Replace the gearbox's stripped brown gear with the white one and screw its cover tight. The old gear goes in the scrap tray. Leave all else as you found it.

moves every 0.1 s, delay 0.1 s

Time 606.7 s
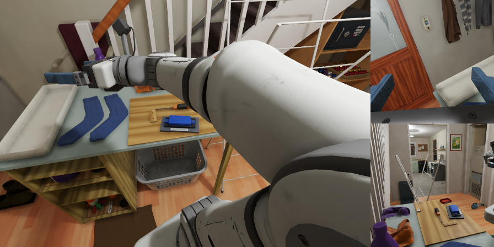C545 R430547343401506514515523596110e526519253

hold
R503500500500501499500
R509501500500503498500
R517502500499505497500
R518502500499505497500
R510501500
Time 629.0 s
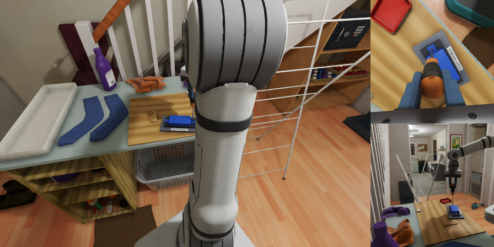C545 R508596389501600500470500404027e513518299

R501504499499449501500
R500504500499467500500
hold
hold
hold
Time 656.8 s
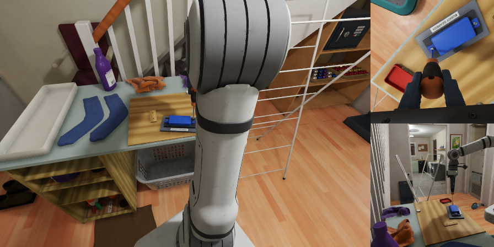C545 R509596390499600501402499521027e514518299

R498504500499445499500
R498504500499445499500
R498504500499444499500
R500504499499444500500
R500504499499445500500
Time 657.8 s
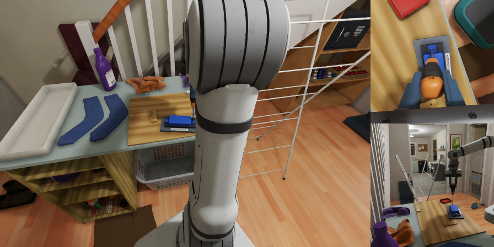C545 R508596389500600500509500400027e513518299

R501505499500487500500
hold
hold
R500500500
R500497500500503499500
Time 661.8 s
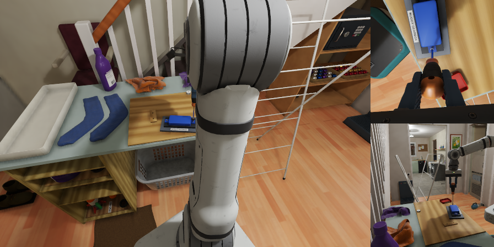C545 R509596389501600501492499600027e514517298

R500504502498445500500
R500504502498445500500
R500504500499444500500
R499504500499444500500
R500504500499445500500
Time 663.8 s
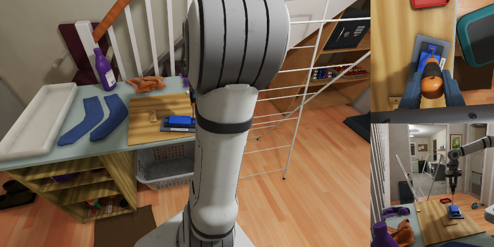C545 R508596389500600500528500404027e513518299

R501495500500503500500
R500492499501522500500
R497493500501542499500
R493494502500553499500
R492494503500555500500
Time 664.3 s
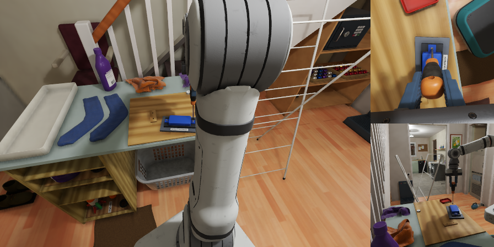C545 R507593389501600500488500401027e513518298

R491493501501556500500
R488494501501556499500
R485496502500556499500
R485497502500556500500
R484497501501556500500
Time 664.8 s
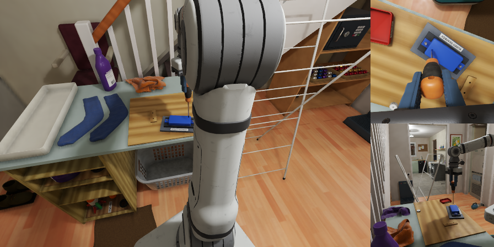C545 R500590390501600500405500467027e512518299

R483498501501555500500
R482499501501555500500
R482498500501556500500
R482497499501556500500
R482498500501556500500
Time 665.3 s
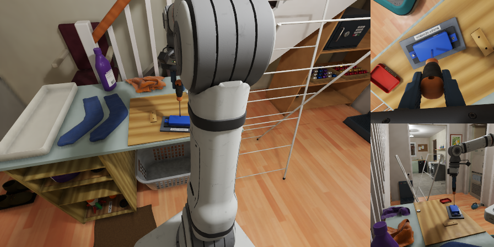C545 R492589390500600500416500555027e510518300

R483499500501556500500
R482499500501556499500
R485501500500556500500
R485503499501556500500
R488504499501556500500
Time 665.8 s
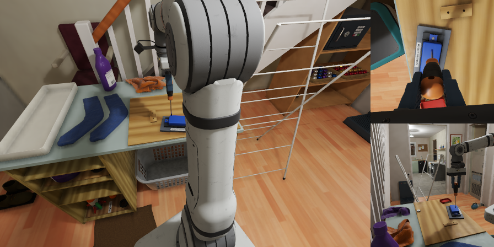C545 R483589390500600500502500600027e508519302

R490503499501556500500
R493504500501556500500
R495504500501552500500
R497503500500533500500
R499501500500513500500
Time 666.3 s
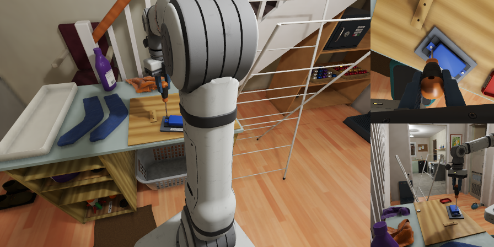C545 R479591390500600500583500555027e507519303

hold
hold
R500506499
R499512499
R499512499
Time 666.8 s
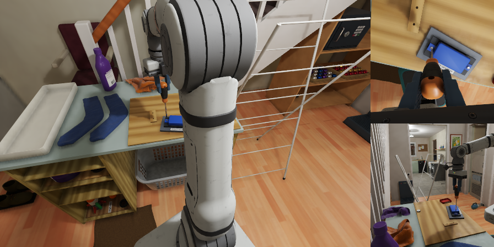C545 R478593390500600500586500551027e507519303

R500508499
R500506499
R500505500500496500500
R500504501499478500500
R500504501499458500500
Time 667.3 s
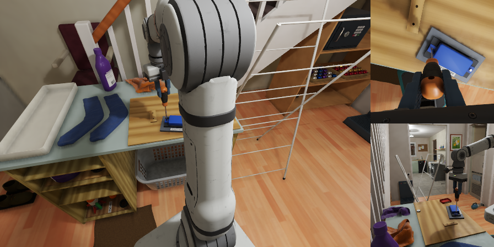C545 R478596390500600501579499562027e507519303

R500504501499448500500
R500504501499446500500
R500504502498445500500
R500504502498445500500
R501504501499445501500
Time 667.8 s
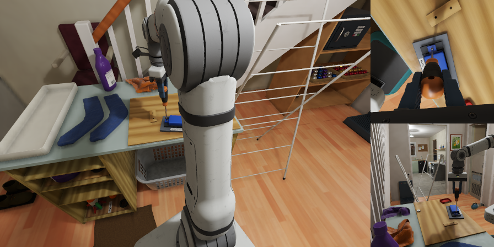C545 R478597390501600500495500600027e506519304

R501503501499445501500
R500503500499445500500
R498503502498445499500
R500503500499445500500
R499504502498445500500
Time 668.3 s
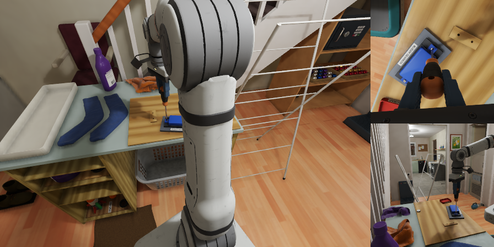C545 R478597391500600501414500550027e506519304

R500504500499445500500
R500504500499445500500
R499504500499445500500
R498504500499445499500
R499504500499445499500
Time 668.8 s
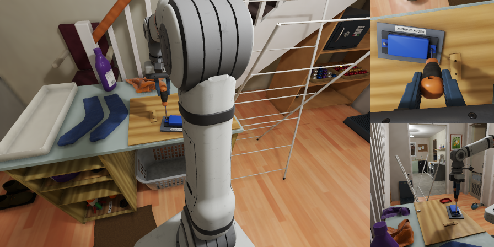C545 R478596391500600501406500465027e506519304

R500504500499445500500
R500504500499445500500
R499504500499445499500
R500504500499445500500
R500504500499445500500
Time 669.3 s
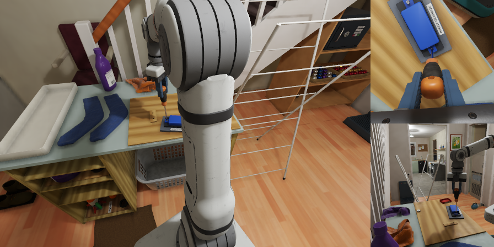C545 R477596391500600500478500402027e506519305

R500504498500446500500
R500504499500449500500
R500504499500467500500
R500504501499487500500
R500504501
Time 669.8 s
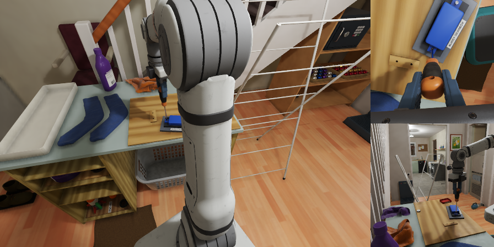C545 R477596390500600500553500415027e506519304

hold
R500503501
R501500501
R501496501500503500500
R501495500501522500500
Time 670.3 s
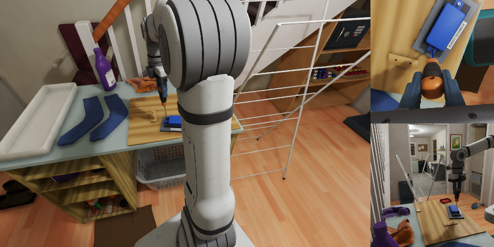C545 R477596390500600499553499415027e506519304

R500497500502542499500
R499500501501552499500
R501500502500553500500
R501500500501554500500
R501499500501554500500
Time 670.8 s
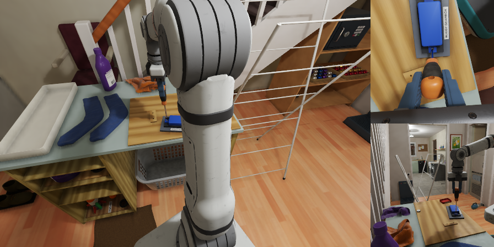C545 R477595390500600500477500403027e506519304

R501499500501554500500
R502500502500554500500
R501500501500554500500
R499500500501554499500
R500500499501554499500
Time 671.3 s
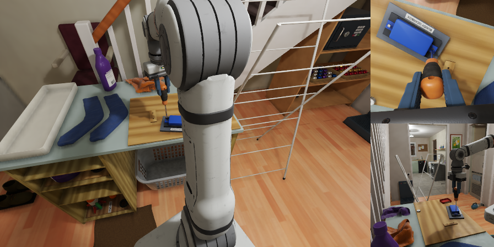C545 R478595391500600500406500465027e506519304

R502499499501554500500
R502500500501555500500
R501500499501555500500
R500500498501554500500
R501499498501554500500
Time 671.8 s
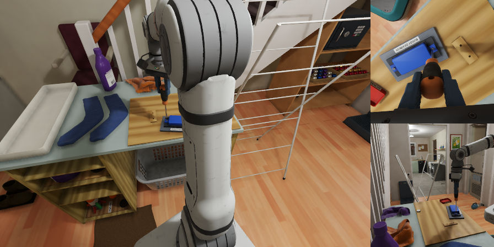C545 R478595390500600500420500559027e507519303

R501500498501554500500
R501500500500554500500
R500500500500554500500
R498500499501554499500
R498500499501554499500
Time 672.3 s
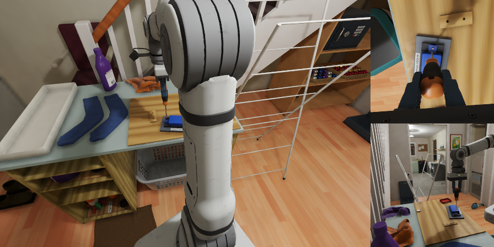C545 R478595390500600500505500600027e506519303

R500499499501554500500
R500500499501555500500
R500500499501551500500
R500504500500532500500
R500507500500512500500
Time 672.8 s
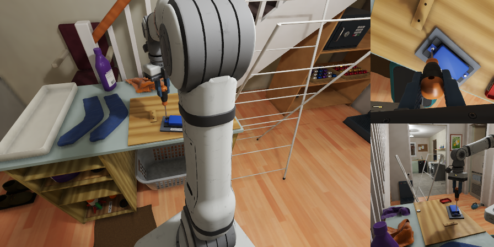C545 R478596390500600500583500555027e507519303

hold
hold
hold
R500504501499478500500
R500504501499456500500
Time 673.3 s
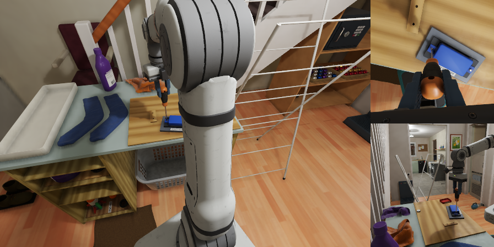C545 R478596390500600501584499554027e506519303

R500504501499446500500
R501504501499445501500
R501504501499445501500
R499504501499445500500
R499504501499444500500
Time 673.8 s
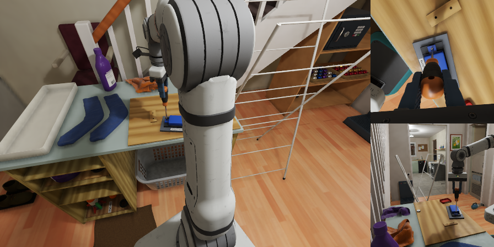C545 R478596390500600501505499600027e506519303

R499504502498444500500
R500504502498445501500
R499504502498445500500
R499504500499444500500
R498504500499444500500
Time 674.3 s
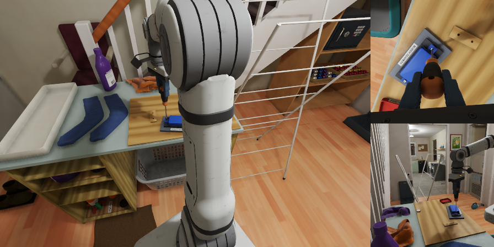C545 R478596391501600500419500559027e506519304

R499504500499445500500
R499504501498445500500
R499504501498444500500
R499504499499444500500
R499504499499445500500
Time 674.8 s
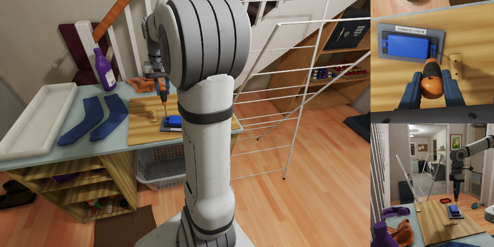C545 R477596391501600500406501465027e506519304

R499504499499445500500
R499504500498444500500
R500504499499444500500
R500504499499445500500
R500504499499445500500
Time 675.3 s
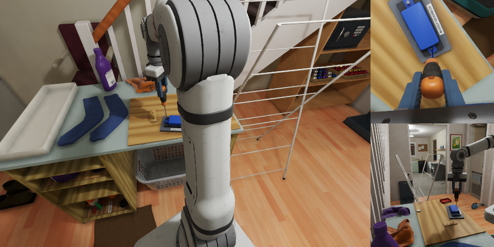C545 R477596390500600501478501403027e506519304

R500504499499445500500
R500504499499448500500
R500504500499466500500
R500504501499486500500
hold
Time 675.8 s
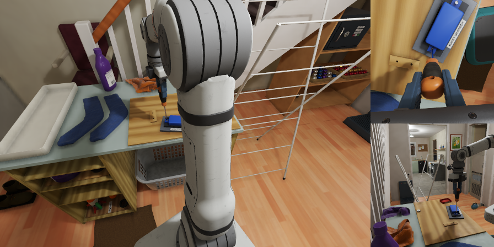C545 R477596390501600500553500415027e506519304

hold
R501500500
R501496501500503500500
R501496500501521500500
R501497500501542500500
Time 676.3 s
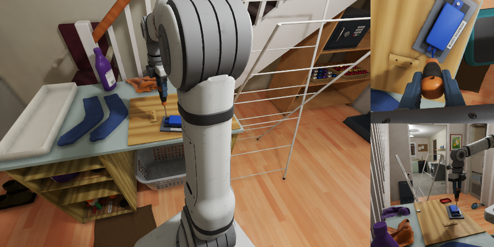C545 R477595390501600500543500410027e506519303

R500499500501552500500
R501500502500554500500
R501500502500554500500
R501500501501554500500
R499500500501554499500
